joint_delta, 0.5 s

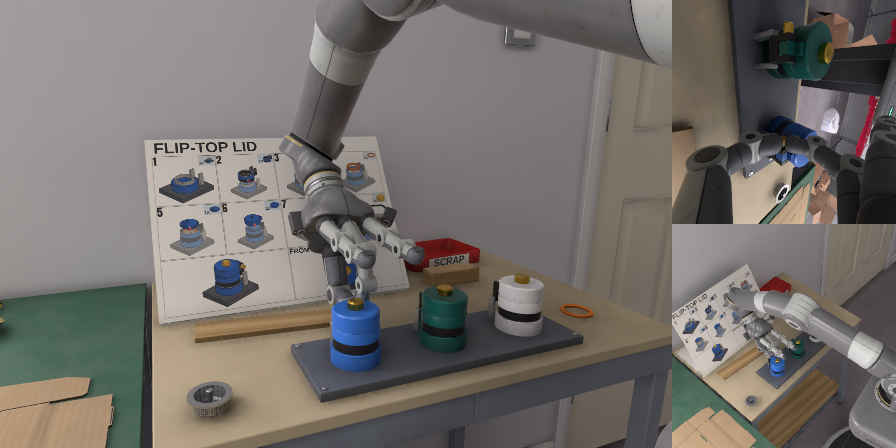R joints -10 64 -23 64 -25 129 129, 564 4 64, -71 12 -69, -68 12 72, 2, tips 0 -14 158, 30 118 163, 0 11 160, -30 119 162. Torso joints 659. Base. Camera 93 319 303, 84 -50 -22, -51 -86 0

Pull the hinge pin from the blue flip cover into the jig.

R502499499502500497499499t500509494i500486509m500487492r500490508 B500500500
